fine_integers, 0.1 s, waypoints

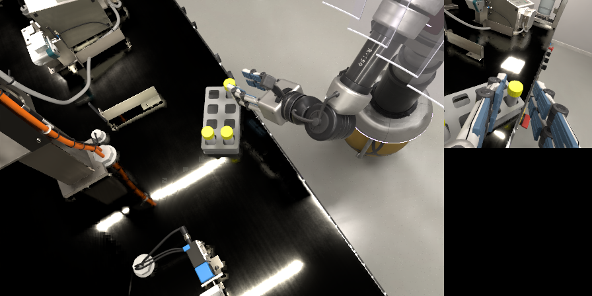R 671 -43 126, 25 -87 -42, -96 -28 1, 42. Camera 858 365 807, -8 -40 -91, -86 49 -13
67069,-4294,12564,17652,-13224,11276,4244

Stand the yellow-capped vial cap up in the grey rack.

65589,-2060,16571,17666,-13160,11197,4244
